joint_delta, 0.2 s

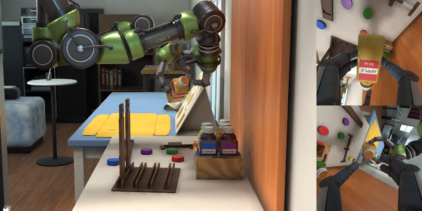R joints -10 20 89 27 -99 -106, 542 34 290, -30 84 -45, -46 29 84, 45, tips 0 -32 145, 12 31 147, -12 31 146. L joints -2 -10 122 0 -64 -149, 497 158 233, 20 -34 -92, 93 36 7, 41, tips 0 29 144, 12 -29 146, -12 -29 146. Torso joints 771. Base. Camera 475 -1487 425, -2 99 -15, 100 2 0

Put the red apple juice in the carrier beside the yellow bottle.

R465545516382459483499t500500500i500500500m500500500 L533494452597609518485t500478493i500519494m500519494 B500500500
